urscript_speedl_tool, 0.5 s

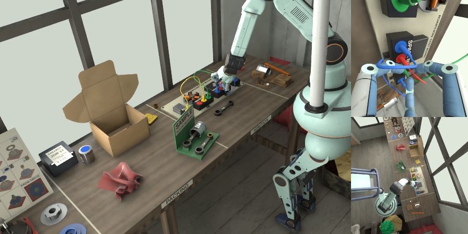R 159 862 1493, -17 76 62, -18 -65 74, 26, tips 0 -21 133, 19 10 132, -18 11 132. Base. Camera 947, -6 58 81, 99 11 0

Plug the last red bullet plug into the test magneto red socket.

speedl(in_tool([-0.023, 0.108, -0.115, -0.10, 0.05, 1.05]), a=5)
rq_move(208)
set_thumb([0.000, 0.000, 0.000])
set_index([0.000, 0.000, 0.000])
set_middle([0.000, -0.002, 0.000])
set_base([0.000, 0.000, 0.000])
